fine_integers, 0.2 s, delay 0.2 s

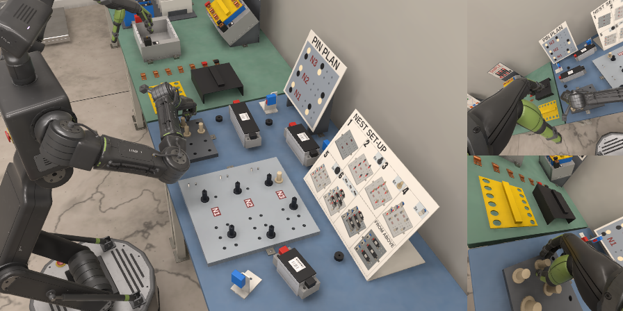R 502 50 25, 1 0 -100, 88 47 1, 28, tips 15 25 125, 24 68 126, 7 68 126, -10 40 66, -21 38 59. L 360 37 434, 0 0 -100, -100 0 0, 96, tips 15 12 123, 21 -106 124, 4 -106 125, -13 -107 122, -28 -104 102. Base. Camera -74 -1247 1174, 38 62 -69, 85 -53 0
50195,5041,2515,16073,26896,43,2831,1541,2502,12475,2400,6827,12572,663,6840,12585,-968,3987,6596,-2126,3846,5919,35969,3725,43430,22218,-22179,-16,9600,1505,1199,12309,2109,-10565,12424,398,-10619,12530,-1254,-10689,12154,-2814,-10437,10222,0,0,0

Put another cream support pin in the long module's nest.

50204,4986,2473,16109,26873,86,1655,1541,3102,12475,2400,6227,12572,663,6240,12585,-969,3970,6573,-2105,3848,5925,35961,3695,43430,22225,-22191,-20,9600,1505,1199,12309,2109,-10565,12424,398,-10619,12530,-1254,-10689,12154,-2814,-10437,10222,0,0,0
